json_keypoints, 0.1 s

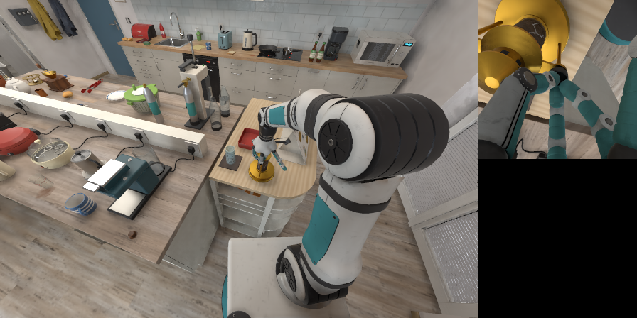R 520 58 182, 3 -1 -100, -59 81 -3, 3, tips 0 -9 146, 111 -36 131, 6 8 146, -6 7 146, -113 -37 129. Base. Camera 17 186 777, 65 -2 -76, -2 -100 0
{"arm": {"points": [515.8, 59.0, 301.8, 526.8, 48.3, 182.3, 513.1, 66.9, 181.6], "thumb": [0.0, -9.4, 146.3], "index": [111.2, -35.6, 130.8], "middle": [6.4, 7.7, 145.7], "ring": [-6.0, 7.1, 145.8], "little": [-113.1, -36.9, 128.9]}, "base": [0.0, 0.0, 0.000]}

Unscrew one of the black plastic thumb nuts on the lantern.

{"arm": {"points": [514.6, 57.4, 292.7, 532.7, 49.1, 173.2, 503.5, 64.2, 172.2], "thumb": [0.0, -15.9, 149.3], "index": [113.6, -36.6, 128.1], "middle": [7.7, 8.3, 146.9], "ring": [-6.0, 14.1, 148.4], "little": [-113.8, -37.3, 128.2]}, "base": [0.1, -0.1, 0.000]}
